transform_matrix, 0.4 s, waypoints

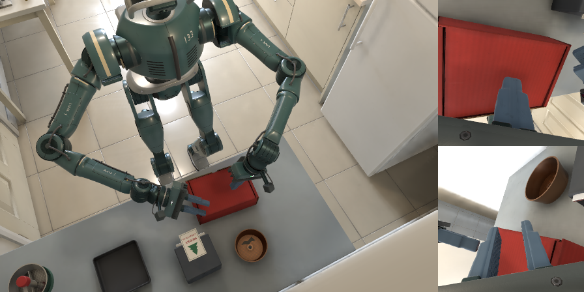R 580 -97 126, 58 78 -25, 44 -55 -71, 26. L 555 24 137, -3 -42 -91, -9 -90 42, 0. Base. Camera 906 -219 1217, -41 21 -88, 43 90 2
right matrix: 0.692 0.435 0.576 0.580 -0.300 -0.553 0.777 -0.097 0.657 -0.710 -0.252 0.126; gripper: 0.026
left matrix: 0.996 -0.086 -0.032 0.555 -0.091 -0.903 -0.420 0.024 0.007 0.422 -0.907 0.137; gripper: 0.000
base: 0.000 0.000 0.000

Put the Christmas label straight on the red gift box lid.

right matrix: 0.596 0.182 0.782 0.582 -0.673 -0.417 0.610 -0.127 0.437 -0.890 -0.126 0.127
